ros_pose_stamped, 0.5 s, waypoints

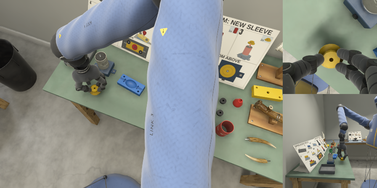R 622 151 60, -2 0 -100, 53 -85 -1, 23, tips 0 -23 176, 15 23 178, -15 22 178. Base. Camera 285 -169 901, 38 10 -92, 21 -98 -2
pose: {position: {x: 0.6217, y: 0.1513, z: 0.0599}, orientation: {x: -0.962, y: -0.274, z: 0.008, w: 0.001}}
gripper: {position: 0.0229}
thumb: {thumb_x: 0.0000, thumb_y: -0.0229, thumb_z: 0.1760}
index: {index_x: 0.0152, index_y: 0.0229, index_z: 0.1777}
middle: {middle_x: -0.0152, middle_y: 0.0222, middle_z: 0.1778}
base: {forward: 0.0000, left: 0.0000, turn_left: 0.000}

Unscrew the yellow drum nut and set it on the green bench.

pose: {position: {x: 0.6215, y: 0.1511, z: 0.0277}, orientation: {x: -0.966, y: -0.258, z: 0.003, w: -0.001}}
gripper: {position: 0.0207}
thumb: {thumb_x: 0.0000, thumb_y: -0.0240, thumb_z: 0.1761}
index: {index_x: 0.0152, index_y: 0.0238, index_z: 0.1776}
middle: {middle_x: -0.0152, middle_y: 0.0232, middle_z: 0.1778}
base: {forward: -0.0005, left: 0.0004, turn_left: 0.000}
